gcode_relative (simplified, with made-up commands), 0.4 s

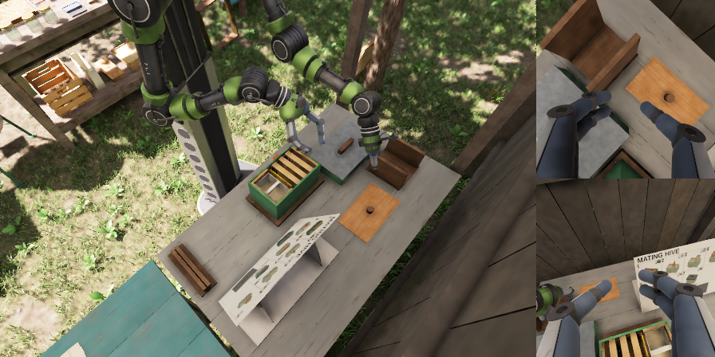R 494 -193 405, 71 -41 -57, -50 -87 0, 36, tips 0 -27 146, 12 26 146, -12 26 147. L 674 7 169, 28 14 -95, 33 -94 -4, 39, tips 0 29 146, 12 -28 147, -12 -28 146. Base. Camera 657 -728 1090, -28 46 -84, 90 43 -6

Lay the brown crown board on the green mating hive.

T1 G91 G1 X0.0 Y-0.9 Z-0.1 A0.0 B0.0 C0.0 S36.2
T2 G91 G1 X0.0 Y-0.7 Z0.0 A0.0 B0.0 C0.0 S39.7
M100 (base) 21.1 -108.2 3.8
